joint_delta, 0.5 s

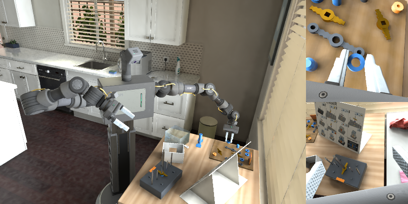R joints 113 49 -75 122 -56 9 -60, 506 -120 490, 41 71 -57, 86 -50 0, 110. L joints 46 87 -108 53 14 62 -116, 326 737 59, 49 -47 -73, -69 -72 0, 27. Torso joints 815. Base. Camera 1373 -379 1016, -83 36 -42, 38 92 4

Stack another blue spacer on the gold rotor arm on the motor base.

L693564578700001391150495 B500500500
